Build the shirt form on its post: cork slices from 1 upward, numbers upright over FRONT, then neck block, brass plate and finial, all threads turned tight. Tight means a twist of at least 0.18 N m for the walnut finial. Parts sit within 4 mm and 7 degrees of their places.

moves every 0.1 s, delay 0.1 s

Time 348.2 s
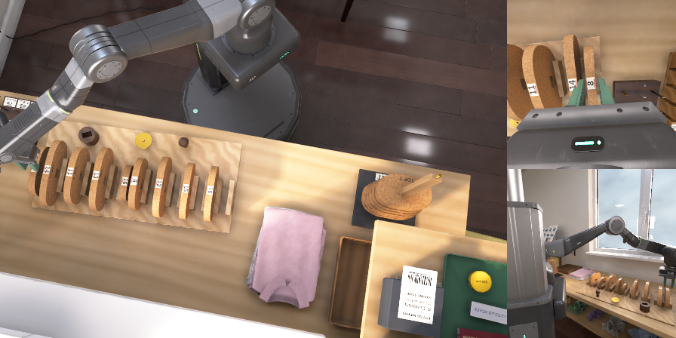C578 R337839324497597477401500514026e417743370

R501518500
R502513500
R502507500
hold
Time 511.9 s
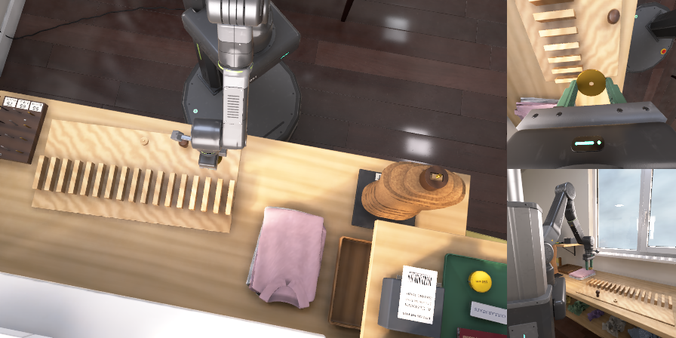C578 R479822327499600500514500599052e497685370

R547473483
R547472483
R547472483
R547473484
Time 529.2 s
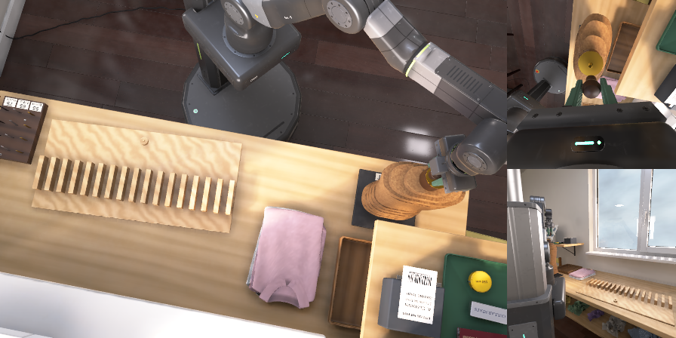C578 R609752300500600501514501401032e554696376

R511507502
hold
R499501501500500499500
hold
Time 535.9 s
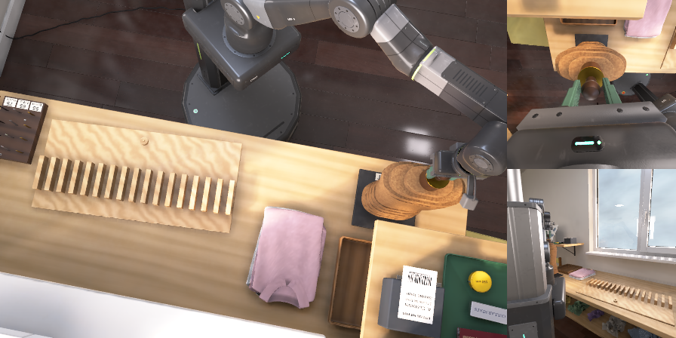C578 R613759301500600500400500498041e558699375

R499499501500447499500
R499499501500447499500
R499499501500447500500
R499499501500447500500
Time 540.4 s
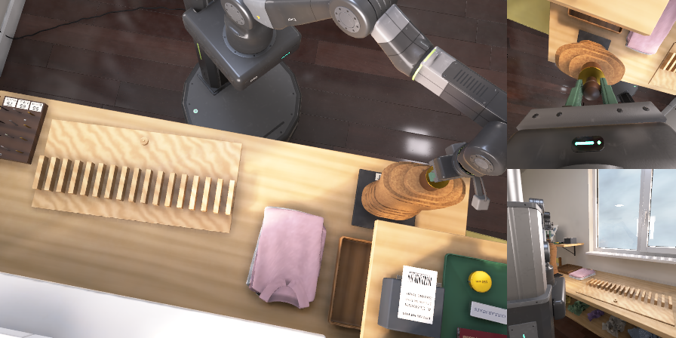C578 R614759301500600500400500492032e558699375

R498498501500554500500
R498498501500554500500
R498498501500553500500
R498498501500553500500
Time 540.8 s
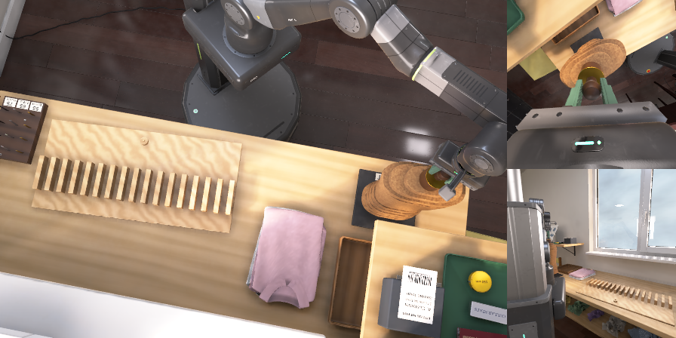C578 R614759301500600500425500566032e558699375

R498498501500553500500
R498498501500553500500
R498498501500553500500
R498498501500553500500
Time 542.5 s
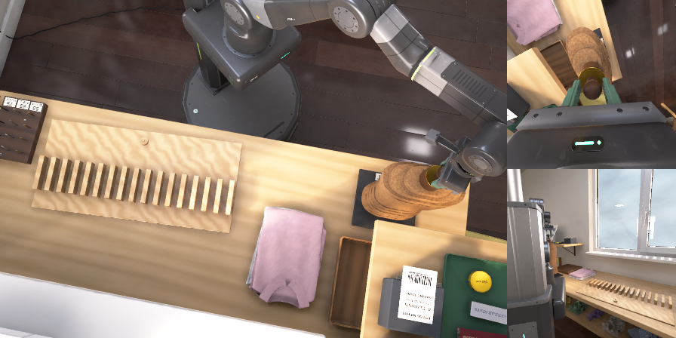C578 R613759301500600500538499593041e558699375

R499500501500448500500
R499499501500447500500
R499499501500447500500
R499499501500447499500
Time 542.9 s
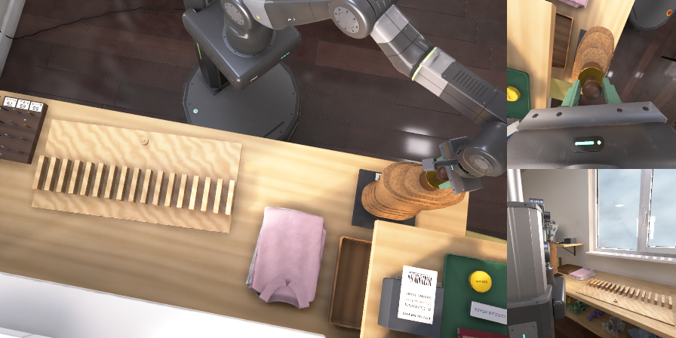C578 R613759301500600501471499596041e558700375

R499499501500447499500
R499499501500447500500
R499499501499447500500
R499500501500447500500
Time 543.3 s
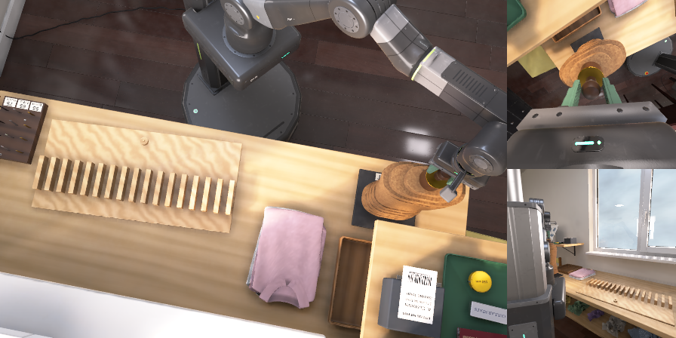C578 R613759301500600500407500537041e558699375

R499499501500447500500
R499499500500447500500
R499499501500447500500
R499499501500447500500
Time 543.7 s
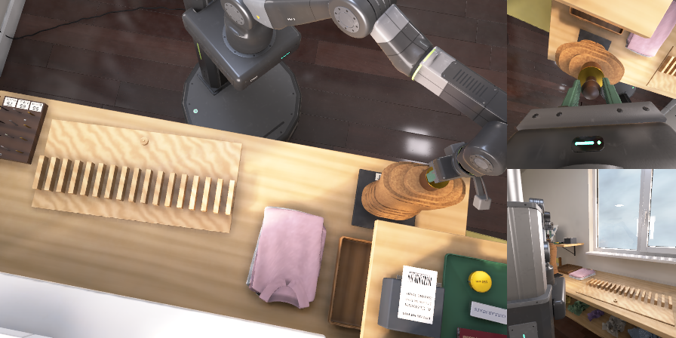C578 R613759301500600500405500469041e558699375

R499499501500447500500
R499499501500447500500
R499500501500447499500
R499500501500447499500
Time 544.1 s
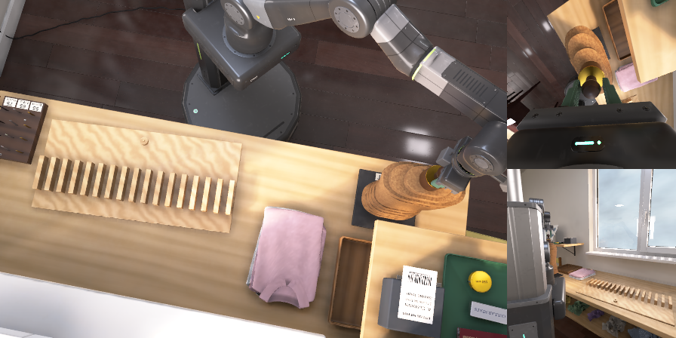C578 R613759301500600500456500410041e558699375

R499499500500447500500
R499499500499447500500
R499499501499447500500
R499499502500447500500
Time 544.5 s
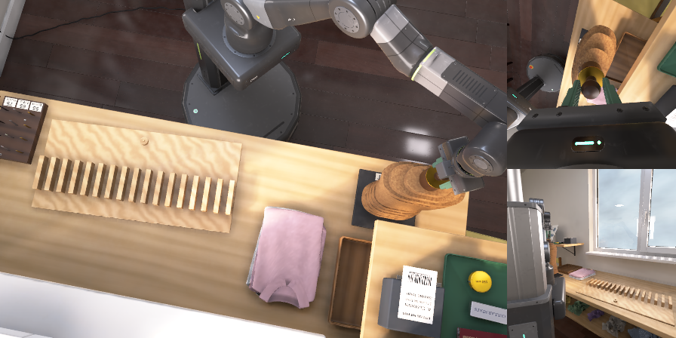C578 R613759301500600500534500406041e558699375

R499499501500447500500
R499499500500447500500
R499499501500447500500
R499499501500447500500
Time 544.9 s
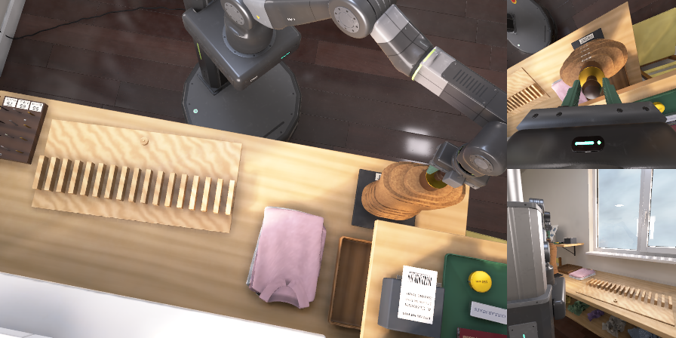C578 R613759301500600500591500458041e558699375

R499500501500447499500
R499500501500450499500
R499499501500469500500
R499498500500489500500
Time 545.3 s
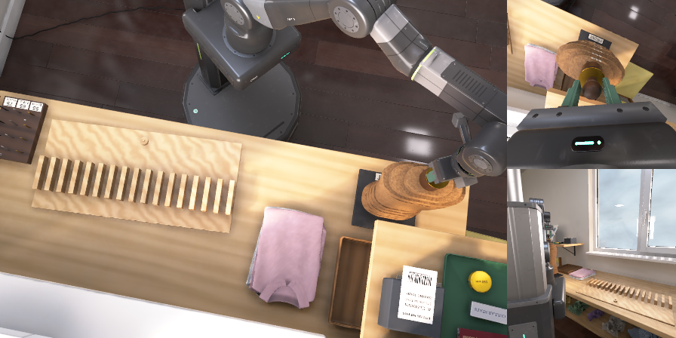C578 R613759301500600501595500530041e558699375

R499499500
R499500501500500500460
hold
R499499501
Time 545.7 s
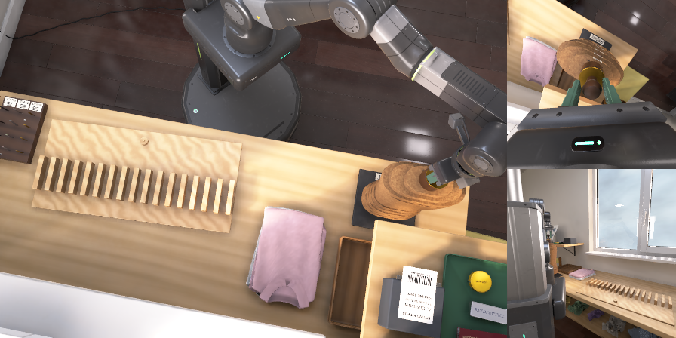C578 R613759301500600501594500534041e558700375

hold
hold
hold
R498499500499504500500
R498499500500522500500
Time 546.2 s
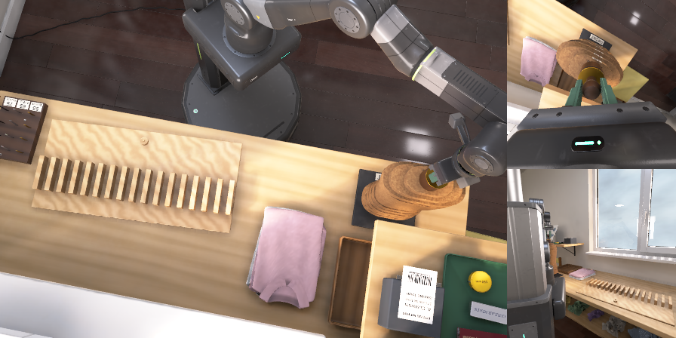C578 R614759301500600501594500534032e558700375

R498499501500542500500
R498499501500552500500
R498499501500554500500
R498499500500554500500
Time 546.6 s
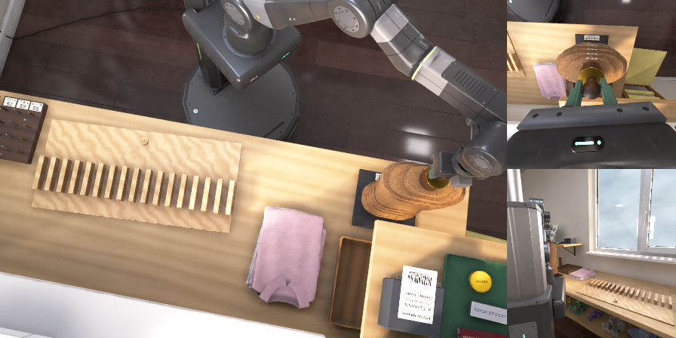C578 R614759301500600500599500483032e558699375

R498499500500553500500
R498499500500553500500
R498499501500554500500
R498499501500554500500
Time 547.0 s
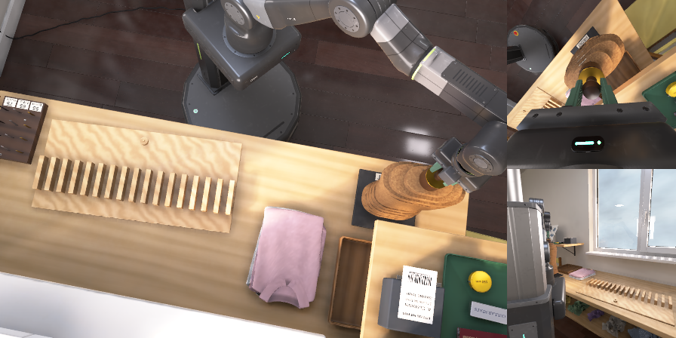C578 R614759301500600500557500418032e558699375

R498499501500554500500
R498499501500554500500
R498499501501553500500
R498499501501553500500
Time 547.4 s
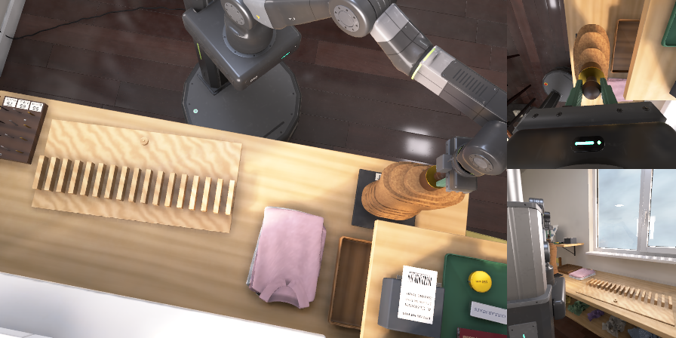C578 R614759301500600500480500402032e558699375

R498499501500554500500
R498499501501554500500
R498499501501554500500
R498498501500553500500
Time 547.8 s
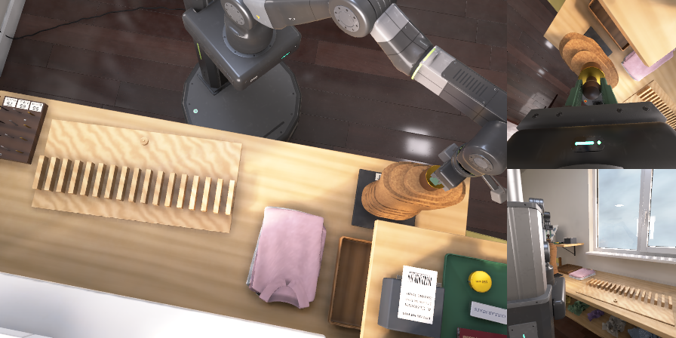C578 R614759301500600500411500454032e558699375

R498498501500553500500
R498498501500554500500
R498498501500554500500
R498498501500553500500
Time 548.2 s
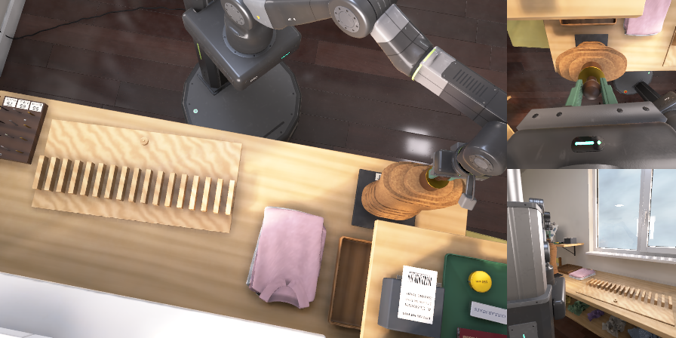C578 R614759301500600500402500522032e558699375

R498498501500553500500
R498498501500554500500
R498498501500554500500
R498498501500553500500
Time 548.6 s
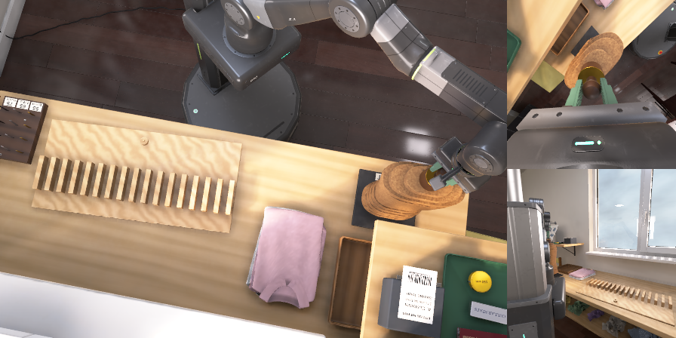C578 R614759301500600500447500585032e558699375

R498498501500553500500
R498498501500554500500
R498498501500550500500
R498498501500531500500
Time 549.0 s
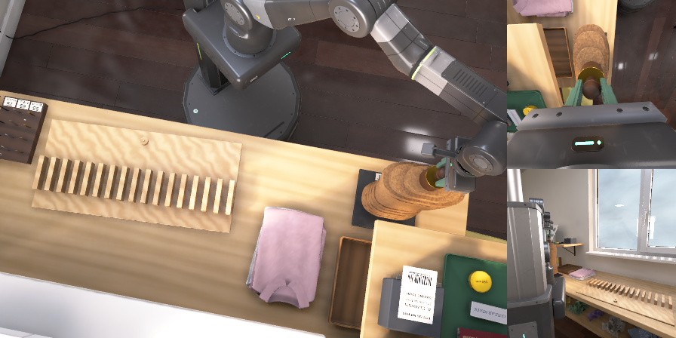C578 R614759301500600500524500597032e558699375

R498498501500512500500
hold
hold
R498498501500499500510
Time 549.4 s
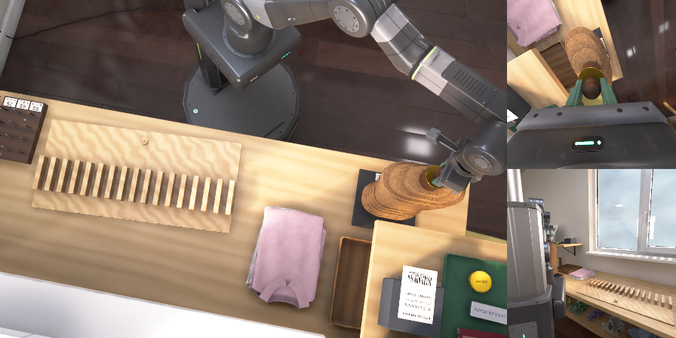C578 R614759301500600500550500586032e558699375

R498498501500499500509
hold
hold
R499499500500497500500
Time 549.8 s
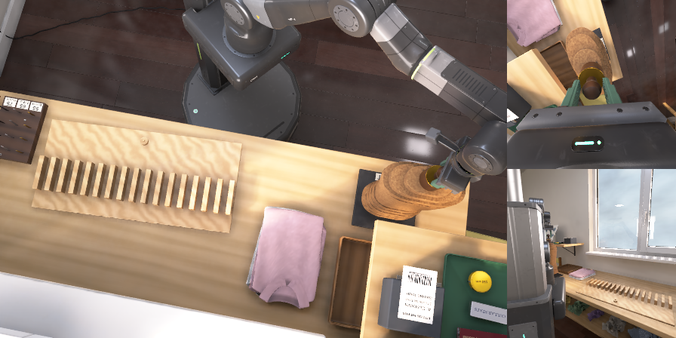C578 R613759301500600500550500587041e558699375

R500499500500478500500
R499499501500458500500
R499500501500449500500
R499499501500447500500
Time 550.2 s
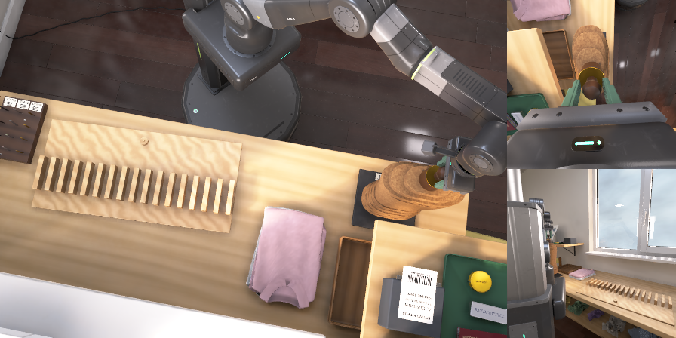C578 R613759301500600500511500599041e558699375

R499499501500447500500
R499499501500447500500
R499499501500447500500
R499499501500447500500
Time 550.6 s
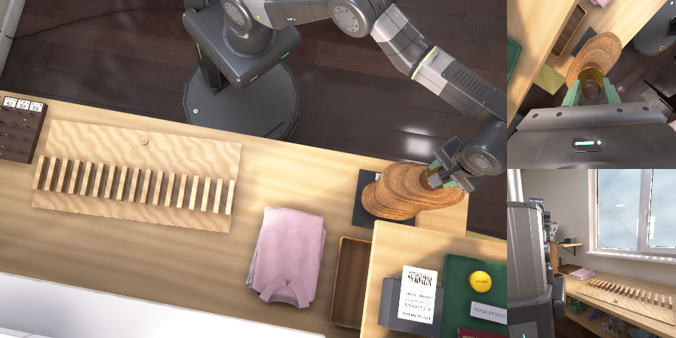C578 R613759301500600500436500577041e558699375

R499500501500447500500
R499500501500447500500
R499499501500447500500
R499499501500447500500
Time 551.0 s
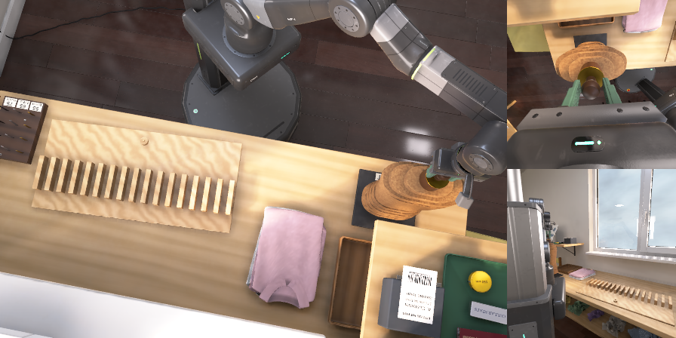C578 R613759301500600500400500498041e558699375

R499499500500447500500
R499499500500447500500
R499499501500447500500
R499499501500447500500
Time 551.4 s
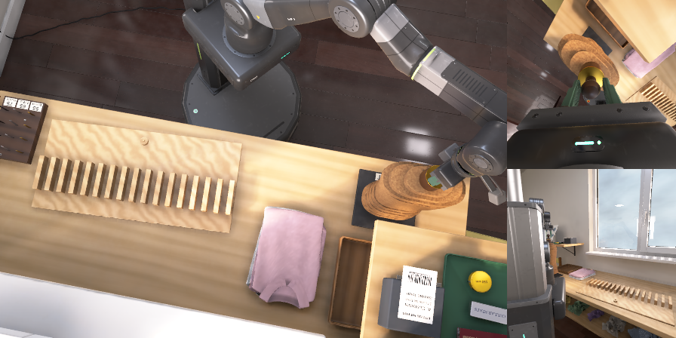C578 R613759301500600500424500434041e558699375

R499499501500447500500
R499499501500447500500
R499499501500446500500
R499499501500446500500
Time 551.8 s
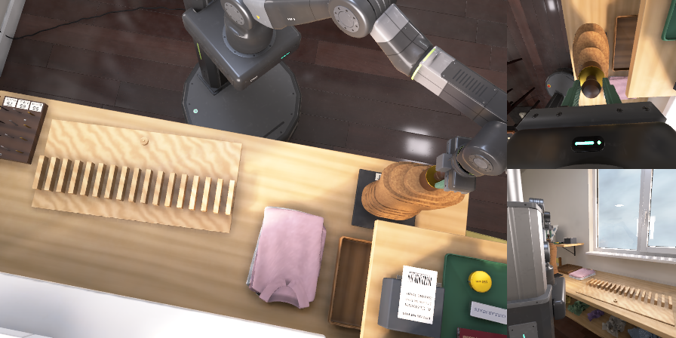C578 R613759301500600500505500400041e558699375

R499500501500447500500
R499500501500447500500
R499499500500447500500
R499499500500447499500
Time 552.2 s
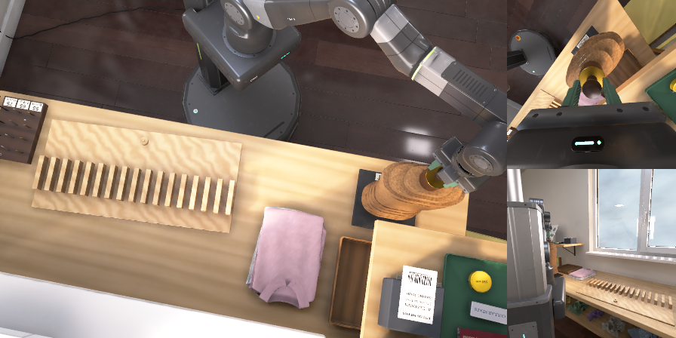C578 R613759301500600500568501427041e558699375

R499499501500447499500
R499499501500447500500
R499499501499447500500
R499500501500451500500
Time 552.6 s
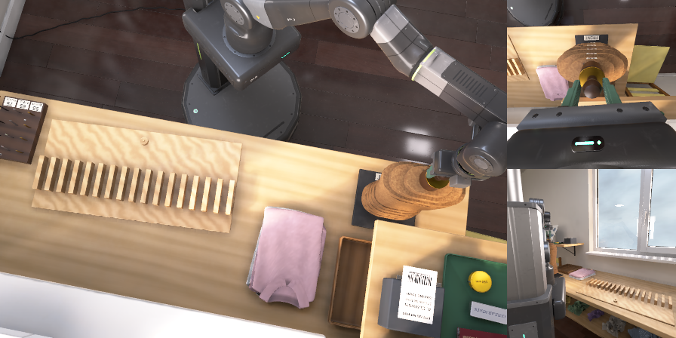C578 R613759301500600501600500497041e558700375

R499499501500469500500
hold
hold
R499499501500500499460
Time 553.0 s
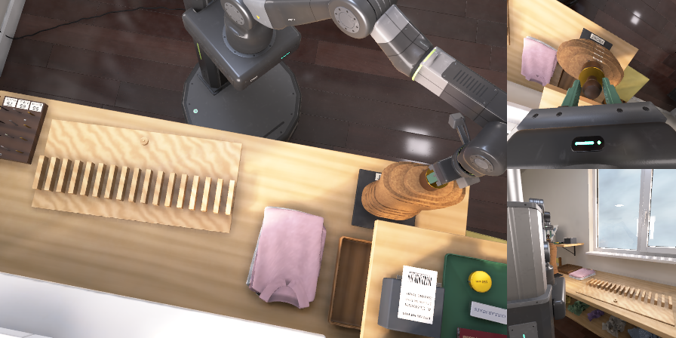C578 R613759301500600500594500534041e558700375

hold
hold
hold
hold
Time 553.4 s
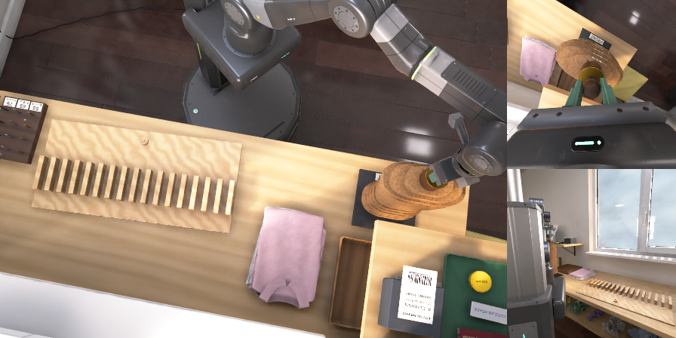C578 R614759301501600500594499534032e558699375

hold
R498499501500504501500
R498499501500522501500
R498499500500542501500
R498499500500551501500
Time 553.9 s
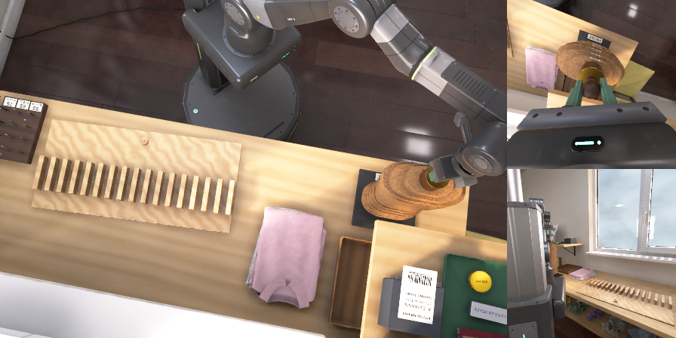C578 R614759301501600501599499512032e558699375

R498499500500553501500
R498499500500553501500
R498499501500553501500
R498499501500554501500
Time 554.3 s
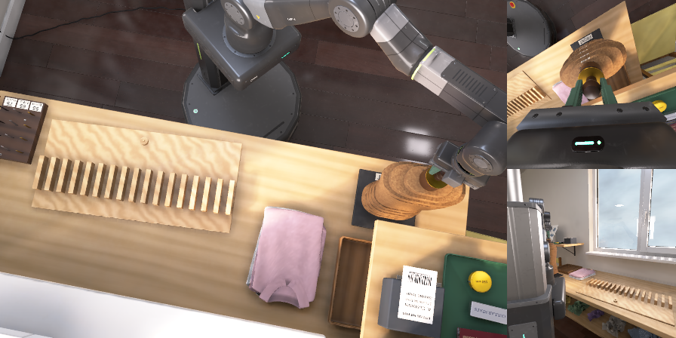C578 R614759301501600500579499438032e558699375

R498499501501554501500
R498499501501553501500
R498499501501553500500
R498499501501553500500
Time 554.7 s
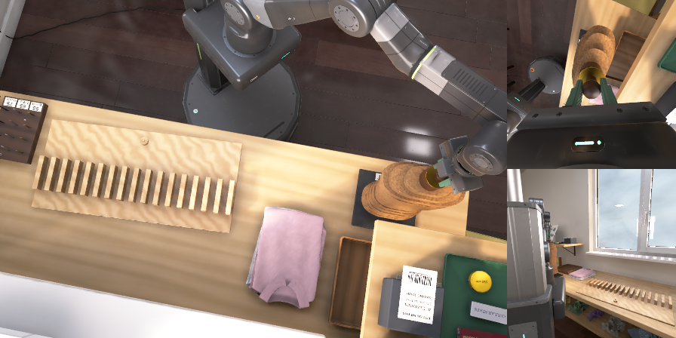C578 R614759301500600500510500401032e558699375

R498499501501553500500
R498499501501553500500
R498499501501553500500
R498499501501553500500
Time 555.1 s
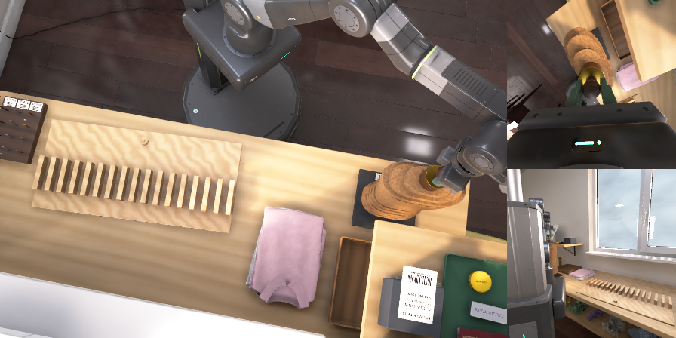C578 R614759301500600500436500423032e558699375

R498499501501553500500
R498499501500553499500
R498499501500553499500
R498499501500553499500
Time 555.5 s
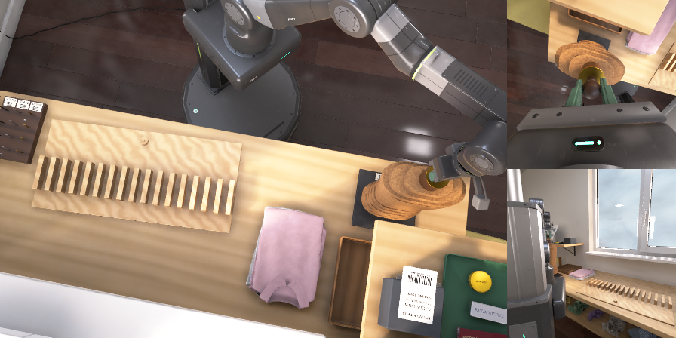C578 R614759301500600500400500492032e558699375

R498499501500553499500
R498499501500553499500
R498499501500554499500
R498499501500554500500
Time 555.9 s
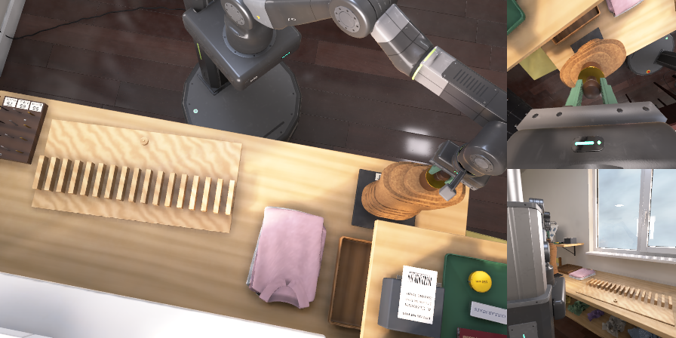C578 R614759301500600500425500566032e558699375

R498499501500553500500
R498499501500553500500
R498498501500553500500
R498498501500553500500
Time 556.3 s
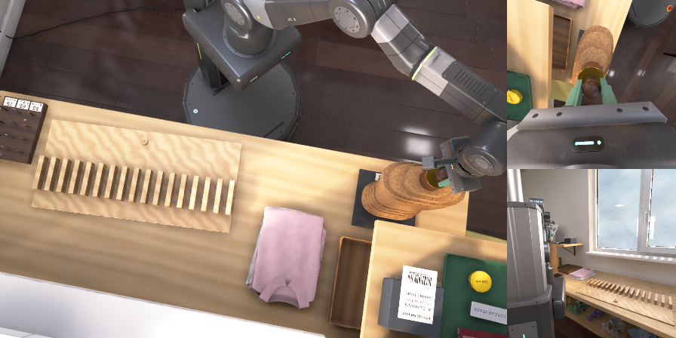C578 R614759301500600500495500600032e558699375

R498498501500549500500
R498498500500531500500
R498498500500512500500
hold
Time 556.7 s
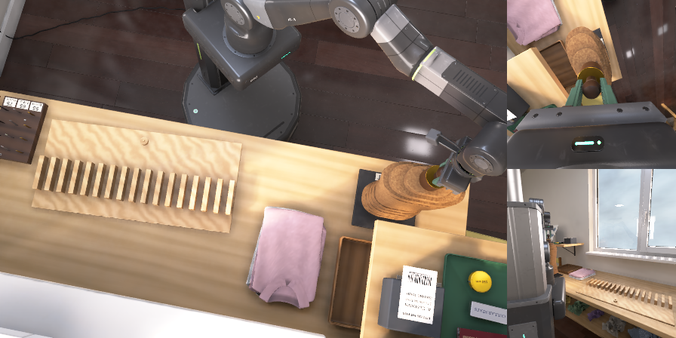C578 R614759301500600500550500587032e558699375

hold
R498498501500499500510
R498498501500499500509
hold
hold
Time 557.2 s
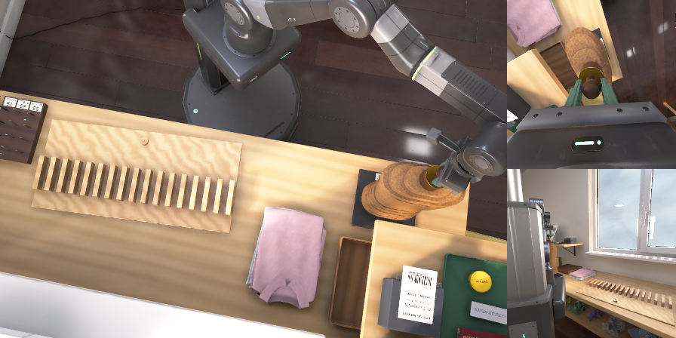C578 R613759301500600501550500586042e558699375

R500500500500496500500
R500500500500478500500
R499500501500458500500
R499499501500448499500
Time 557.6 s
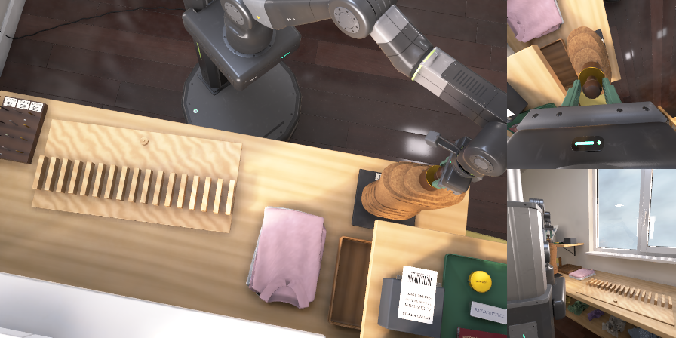C578 R613759301500600500538500593041e558700375

R499499501500447499500
R499499501500447500500
R499499501500447500500
R499499501500447500500
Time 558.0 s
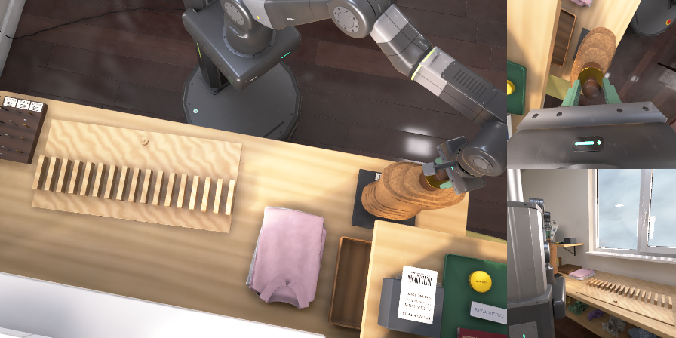C578 R613759301500600500461500592041e558699375

R499499501500447499500
R499500501500447499500
R499499500500447500500
R499499500499447500500
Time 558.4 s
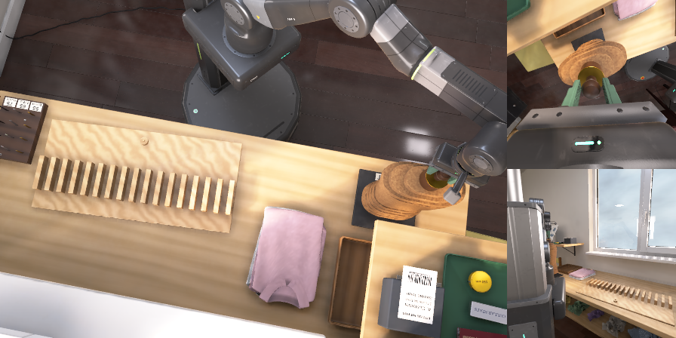C578 R613759301500600501407500537041e558699375

R499499501500447500500
R499499502500447500500
R499499501500447500500
R499500501500447500500
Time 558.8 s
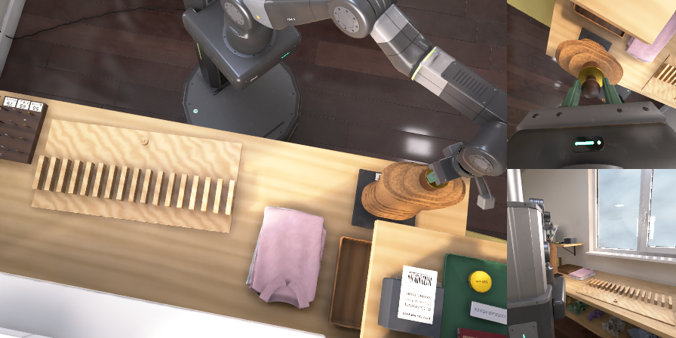C578 R613759301500600500409500459041e558699375

R499500500500447500500
R499499501500447500500
R499499501500447499500
R499499501500447499500
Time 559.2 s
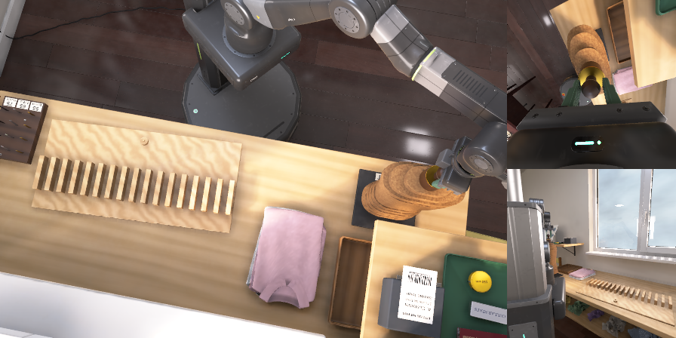C578 R613759301500600501475500403041e558699375

R499499500499447500500
R499499501499447500500
R499499501500447500500
R499499501500447500500
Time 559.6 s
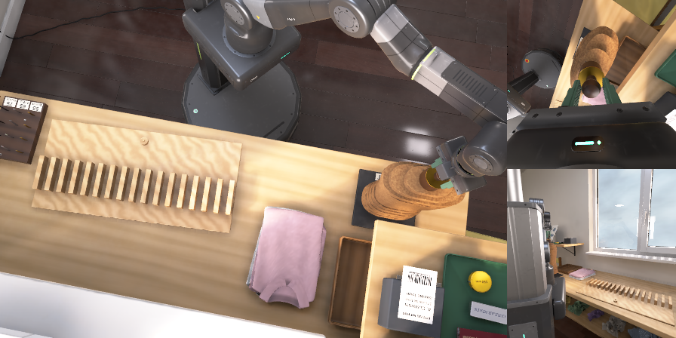C578 R613759301500600500543500410041e558699375

R499500501500447500500
R499499501500447500500
R499499501500447499500
R499499501500447499500
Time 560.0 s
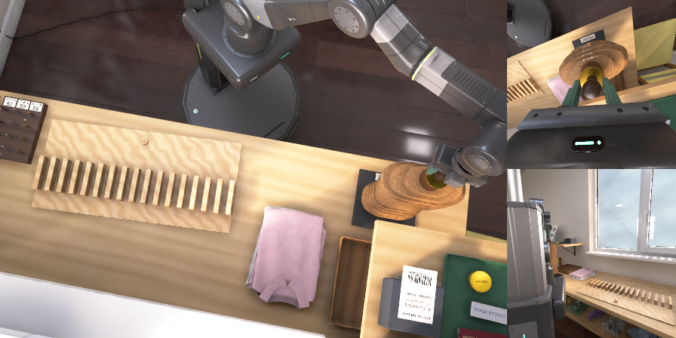C578 R613759301500600500595500468041e558699375

R499499500500450500500
R499499500499469500500
R499500501500489500500
hold
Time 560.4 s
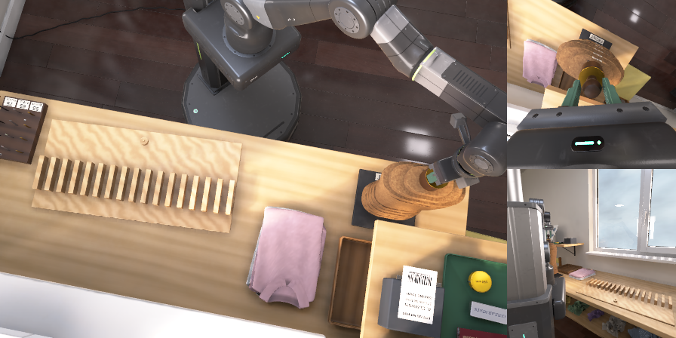C578 R613759301500600500595500533041e558699375

R499499501500500500460
hold
hold
hold
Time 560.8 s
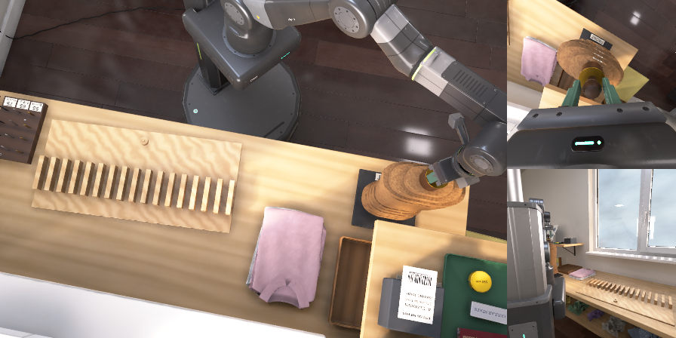C578 R614759301500600500594500534032e558699375

R498499500500504500500
R498499500500523500500
R498499500500542500500
R498499500500551500500
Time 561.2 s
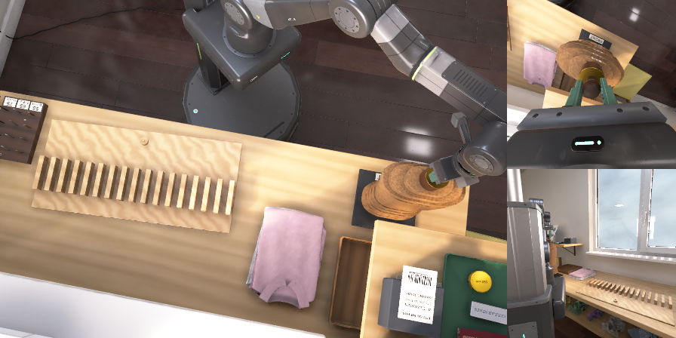C578 R614759301500600501598500521032e558699375

R498499500500553500500
R498499500500554500500
R498499500500554500500
R498499500500554500500
